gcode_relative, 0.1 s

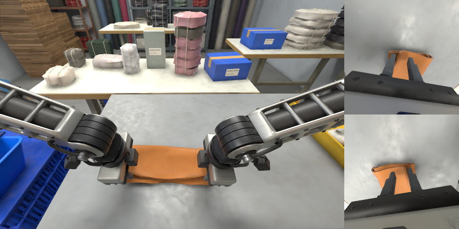R 346 -102 777, 24 5 -97, -97 0 -24, 30. L 351 123 778, 25 -6 -97, 97 0 25, 30. Base. Head 0 40. Camera 125 0 1175, 76 0 -65, 0 -100 0

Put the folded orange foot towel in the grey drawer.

T1 G91 G1 X-0.2 Y0.0 Z0.0 A0.0 B0.4 C0.0 S30.3
T2 G91 G1 X-0.4 Y-0.4 Z-0.1 A0.0 B0.3 C0.1 S30.2
